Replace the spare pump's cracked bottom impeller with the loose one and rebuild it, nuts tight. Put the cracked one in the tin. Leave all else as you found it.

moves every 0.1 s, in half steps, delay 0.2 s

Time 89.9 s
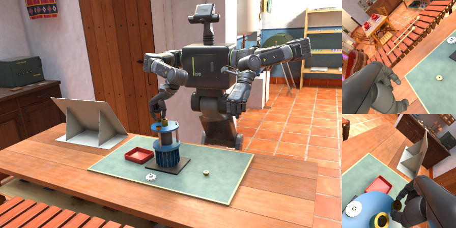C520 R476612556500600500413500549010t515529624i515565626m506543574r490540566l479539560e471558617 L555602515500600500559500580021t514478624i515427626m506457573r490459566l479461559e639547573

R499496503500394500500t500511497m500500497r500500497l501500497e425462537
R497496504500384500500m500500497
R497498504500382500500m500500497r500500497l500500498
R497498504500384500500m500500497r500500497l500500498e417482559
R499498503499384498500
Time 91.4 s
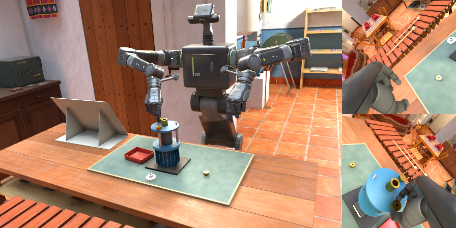C520 R476612556500600501486501401011t516528624i515566626m506543565r490540557l479540552e434552644 L555602515500600500559500580021t514478624i515427626m506457573r490459566l479461559e639547573

R501498502498618501500t500498500i500502500m500500502r500500502l500500502
R499498503501620502500l500499502e592496430
R497498504501622502500t499499500m500500506r500501505l500499505
R497496504501622502500t499503500i500496500m500500508r500500507l500499506e598516440
R500498504500620500500t499505500i500494500
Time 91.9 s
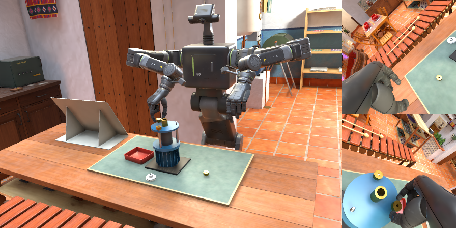C520 R477612556501600500410501457015t516525624i515569626m506543567r490540559l478540553e450551629 L555602515500600500559500580021t514478624i515427626m506457573r490459566l479461559e639547573

R500496504500610500500i500494500
R501498506501572502500t500505500i500495500
Rt501502499i501495498
R500498504500504500500t501506498i502490497m500500498r500500498l501501498
Rt501506498m500500497r500500497
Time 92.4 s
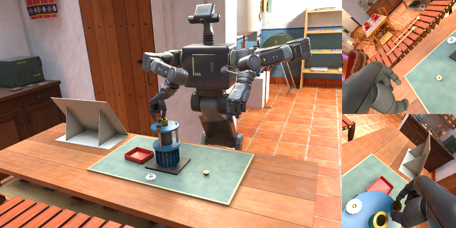C520 R476612556500600500412500547010t515529625i515565626m506543574r490540566l478539559e470557617 L555602515500600500559500580021t514478624i515427626m506457573r490459566l479461559e639547573

Rt500503499i500494498l501501497
R501498502500474500500m500500497r500500497
R499498503500430500500m500500497r500500497l500500498e449472523
R499496503500398500500t500503499m500500497l500500498
R497496504500386500500i501493499m500500497r500501498
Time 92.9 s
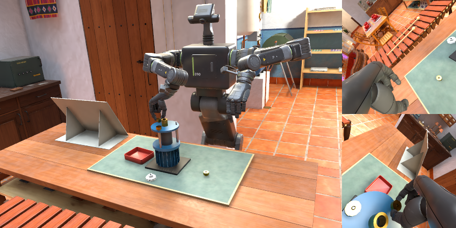C520 R476612556500600500412500548009t515529624i515564625m507543572r490540563l479540557e470557617 L555602515500600500559500580021t514478624i515427626m506457573r490459566l479461559e639547573

R499496503500382500500t500505499i501492498m500500497r500501498l500501498e415474553
R499496503499384498500t500507499i501491498m500500497r500501498
R499498503499384498500t500509498m500500497r500501498l500501498e417488566
R500498504499382498500t500510498i502490497r500501498l500501498
R500498504500386500500t500511497i502489497m500501498r500501498
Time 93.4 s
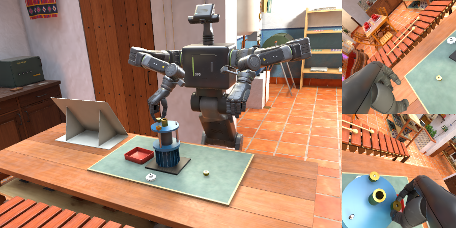C520 R476612556500600501413500450009t515529624i515563625m507544566r490541559l478541554e449550630 L555602515500600500559500580021t514478624i515427626m506457573r490459566l479461559e639547573

R499498503500394500500e443514557
R499498503499410498500t500507498i501492498e461506544
R496496502499446498500t500502500i500498500m500499500
R496498502499488498500t500499500i500501500m500499501r500500501
R499498503499544498500t500499500i500501500e512508483
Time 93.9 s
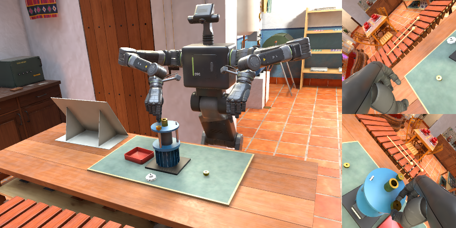C520 R477612556499600501491500400009t515530624i515564625m507545564r490542557l478542552e434551645 L555602515500600500559500580021t514478624i515427626m506457573r490459566l479461559e639547573

R499500503499586498500t500498500i500502500
R501498502500608500500t500497500i500502500
R498498501500614500500i500503500
R498496501500618500500e581496429
R499498503501620502500m500500504r500498503l501498503e592492430
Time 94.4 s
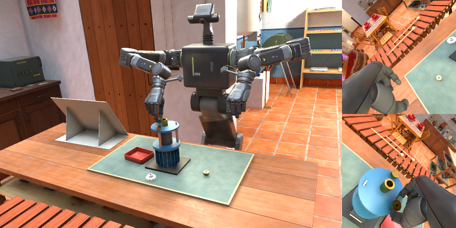C520 R476612556501600500453500412013t516527624i515566626m507544565r490542558l478542552e438551639 L555602515500600500559500580021t514478624i515427626m506457573r490459566l479461559e639547573

R500498504501620502500m500500506r500499505l500499502
R500496504501620502500t500502500i500496499m499500509r500499508l501498507e597518439
R500498504501620502500t499505500i500494499
R500498504501614502500i500494500
R500500504502576499500t500504500l500500502
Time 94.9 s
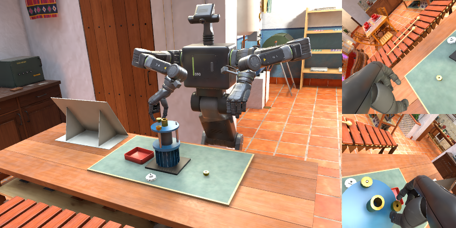C520 R476612556501600500400501495015t516526624i515568626m507543571r490541563l478540555e459552623 L555602515500600500559500580021t514478624i515427626m506457573r490459566l479461559e639547573

R500498504500532500500t501501500i500499500
Rt502505499i501494498m500500499r500500499l500500499
R498498505500494500500t501507498i501492497m500500497r500500497l500500497
R499498503500458500500t500504499i500495499e473480513
R499498503500414500500t500504499i500497499m500500497r500500497l501500497
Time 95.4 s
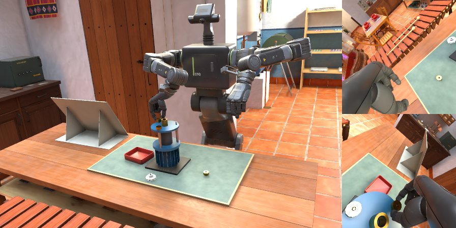C520 R476612556500600500413500549010t515529624i516565626m506543574r490541566l479539559e471557617 L555602515500600500559500580021t514478624i515427626m506457573r490459566l479461559e639547573

R500498504500390500500i500496499m500500497r500500497
R498496505500382500500t500504499i501495498m500500497l500501498e415468549
R497496504500384500500t500505498i501494498m500500497r499500497l500501498
R499498503499382498500t499507498i501493498m500500497
R499498503499382498500t499508498i501493498m500500497r500500497l500501498e416496569
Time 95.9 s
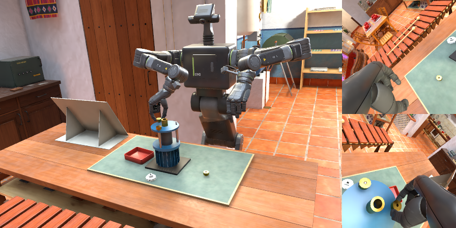C520 R476612556500600500402500481009t516529624i515564625m506544569r491541561l479539555e456551625 L555602515500600500559500580021t514478624i515427626m506457573r490459566l479461559e639547573

R499496503499384498500t499509498i501492498m500500497r500501497l500501498
R499496503500390500500t499510498i501491498m500500497
R497498504499396498500i502490497m500501498l500501498e451510551
R496496502497422499500t499505499i501495499m500501500l500500499
R496496502497460499500t500499500i500499500m500500502r500499501l500500501
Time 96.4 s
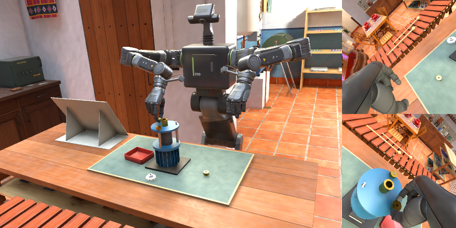C520 R477612556500600501456501410008t516530624i515564625m506544565r490541558l478541552e437551641 L555602515500600500559500580021t514478624i515427626m506457573r490459566l479461559e639547573

R498498501499510498500t500499500i500501500
R498498501501556497500t500498500i500501500e522484478
R498498501501586497500t500498500i500502500
R498498501500596500500
R500498500498600501500t500499499e563486442
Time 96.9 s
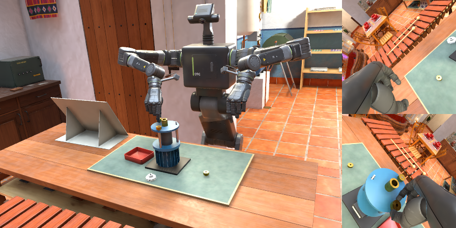C520 R476612556500600500483500401011t516528624i516565625m506544566r490540558l478541553e435550644 L555602515500600500559500580021t514478624i515427626m506457573r490459566l479461559e639547573

R501498502500602500500
R499496503501602502500t499505500i500496500m500500509r500500508l501498507
R499498503501600502500t499503501e580508440
R499498503501584502500t499498501i500495500m500500507
R498498505500546500500t501501499i500498499
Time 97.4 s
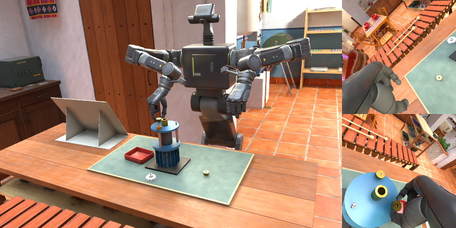C520 R476612556501600500414500449012t516527624i515566625m506544567r490540560l478541554e449548630 L555602515500600500559500580021t514478624i515427626m506457573r490459566l479461559e639547573

R498500505500516500500t501506498i501494498m500500499r500500499l500500499
Rt501511497i501490497m500500497r500500497l500500497
Rt500511498i501489497
R500496504m500500497r500500497l501500497
Rm500500497r500500497
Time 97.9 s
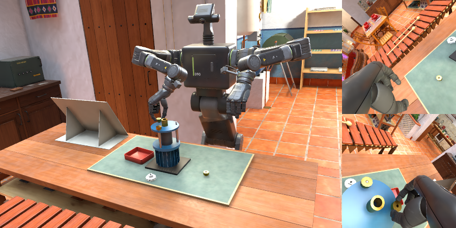C520 R476612556500600500401500485009t516529624i516564625m506544573r490540565l479539558e457549624 L555602515500600500559500580021t514478624i515427626m506457573r490459566l479461559e639547573

R500498504500482500500m500500497l501501498
R499498503500444500500m500500497r500500497l500500498
R497498504500414500500e439486544
R498498505500402500500m500500497r500501497l500500498
R498498505500398500500
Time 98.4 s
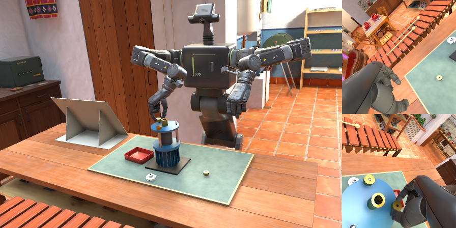C520 R477612555500600500405500469009t516530624i515564625m506544569r490540561l479540555e454548627 L555602515500600500559500580021t514478624i515427626m506457573r490459566l479461559e639547573

R497498504500398500500m500500497r500501498l500501498e432506561
R497498504499400498500
R497498504499400498500m500501498r499501498l500501499
R497498504497416499500t499505499i501494499m500500499r500501499e463518538
R496498502497454499500t500501500i500499500m500500501r500500501l500500501
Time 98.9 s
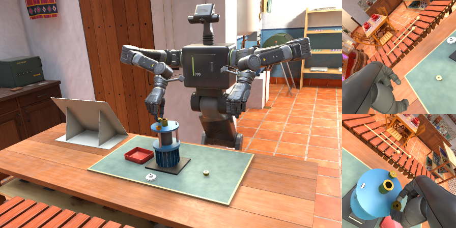C520 R477612556500600501462501407009t516530624i515564625m507544565r490541557l479540552e438548641 L555602515500600500559500580021t514478624i515427626m506457573r490459566l479461559e639547573

R497498504500502500500t500499500i500501500e499510498
R497498504500556500500t499498500i500501500e515514477
R499500503500594500500t499498500i500502500
R500498500498610501500t500497500i500502500
R500496500498616501500t500497500i500502500e574486432
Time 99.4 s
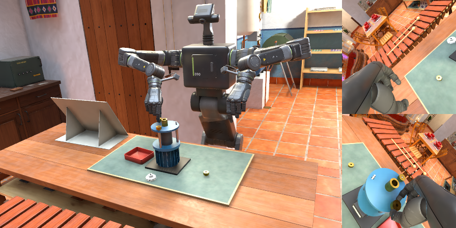C520 R476612556500600501483501401011t517528625i515566626m507544565r490541558l478541553e434552644 L555602515500600500559500580021t514478624i515427626m506457573r490459566l479461559e639547573

R501496502498616501500m500500502r500499501l500499501
R499496503501618502500t499499500i500501500m500499503r500499503l500500502e591496432
R499498503501618502500m500498504r500499504l500500502
R499496503501618502500t499505500i500495500m500500508r500500507l501499506e597516443
R500500504500618500500t499506500i500494500
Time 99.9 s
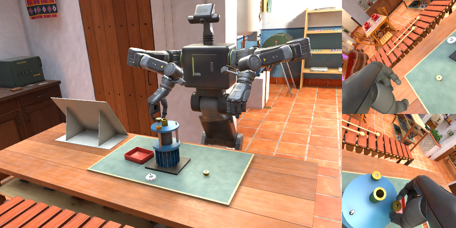C520 R476612556501600500408501462016t516525625i515568626m507544567r490540559l478540553e451551628 L555602515500600500559500580021t514478624i515427626m506457573r490459566l479461559e639547573

R500496504500604500500i500494500
R501498506500562500500t500501500i500498500
R500498504t501504498i501494498m500500499r500500499
R500498504500502500500t502509497i502489496m500500497r500500497l500500498
R499498503500486500500t502511497i502487496
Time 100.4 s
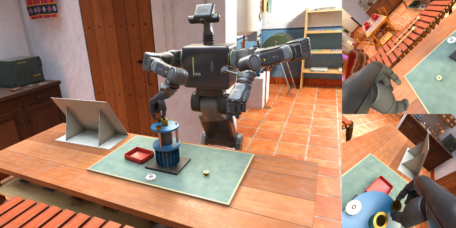C520 R476612556500600500412500548010t514529625i515565626m507544574r490540566l479539559e470557617 L555602515500600500559500580021t514478624i515427626m506457573r490459566l479461559e639547573

R499498503500444500500m500500497r500500497l501500497
R499496503500404500500m500500497r500500497l501501497e431466532
R499496503500386500500m500500497
R499496503500384500500m500500497r499500497l500500498e417466552
R499498503499384498500m500500497r499500497l500500498
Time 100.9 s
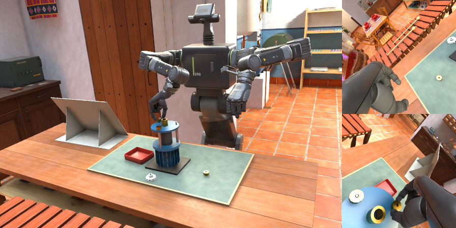C520 R476612556500600500403500526008t516530624i515564625m507544571r491540563l479539557e463554620 L555602515500600500559500580021t514478624i515427626m506457573r490459566l479461559e639547573

R499498503499384498500
R499498503500382500500m500500497r500501497l500501498e419500567
R499498503500386500500
R499498503499392498500t500510497m500500497l500501498e442512558
R499498503499402498500e455508549
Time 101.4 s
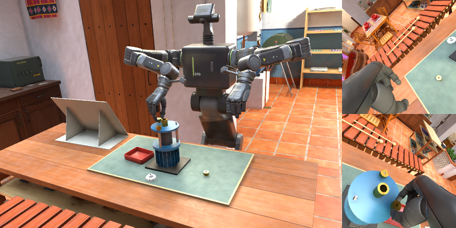C520 R477612556500600501436500423008t516530624i515563625m507544566r490540558l479540553e442549636 L555602515500600500559500580021t514478624i515427626m506457573r490459566l479461559e639547573

R497496504497432499500m500501498r500501499l500501499
R498494501
R499496503501494497500
R501494502r500502499
R499494503
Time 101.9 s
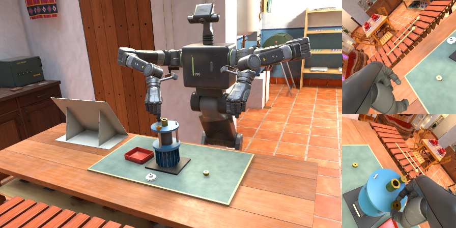C520 R476611556499600500499500400009t516530624i516563625m507545563r490542556l478541551e433551646 L555602515500600500559500580021t514478624i515427626m506457573r490459566l479461559e639547573

R499494503
hold
hold
hold
R499484503 L487498504500506500500
